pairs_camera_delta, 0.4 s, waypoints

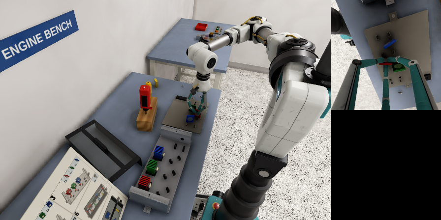R 164 7 1058, -2 75 66, -42 -60 68, 9, tips 0 -10 200, 9 5 200, -10 6 200. Base. Camera 741, 2 -75 -66

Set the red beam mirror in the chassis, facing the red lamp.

position x=+0 y=-1 z=-1 grip=-9 thumb thumb_x=+0 thumb_y=+13 thumb_z=-5 index index_x=-16 index_y=-7 index_z=-7 middle middle_x=+17 middle_y=-10 middle_z=-8 | base forward=+0 left=-1 turn_left=+0.0
